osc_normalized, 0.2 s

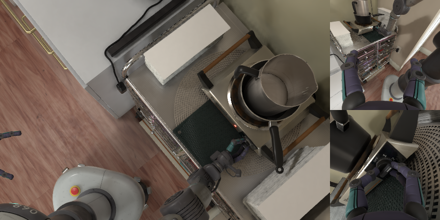R 374 -464 776, 79 -60 -13, -50 -50 -70, 16, tips 0 -14 95, 8 14 97, -8 12 97. L 209 96 984, 11 -93 -34, -99 -13 2, 83, tips 0 50 96, 8 -49 97, -8 -49 97. Camera 267 -242 1741, 16 3 -99, 22 -98 1

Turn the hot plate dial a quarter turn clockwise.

[-0.007, 0.007, 0.000, 0.000, 0.000, 0.000, 0.94, 0.000, -0.125, 0.072, 0.000, 0.116, 0.063, 0.000, 0.109, 0.062, 0.000, 0.000, 0.000, 0.000, 0.000, 0.000, -1.00, 0.000, 0.000, 0.000, 0.000, 0.000, 0.000, 0.000, 0.000, 0.000]
